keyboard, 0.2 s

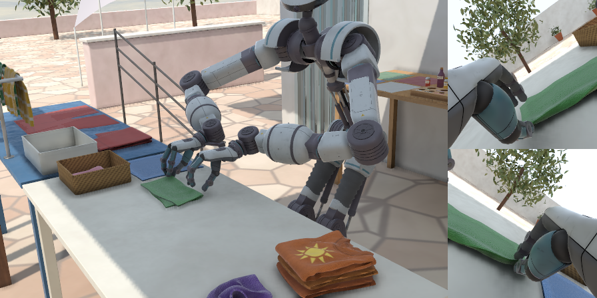R -248 711 1987, -47 84 -29, -71 -55 -44, 0, tips 21 45 154, 30 65 156, 5 63 154. L -128 695 1810, -46 85 -27, 73 53 43, 41, tips 22 -27 153, 30 -88 155, 6 -89 154. Base. Camera 747, -2 30 95, 100 5 0

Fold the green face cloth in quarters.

L> d4 r6 s2 e2 x1 thumb 0 -1 0
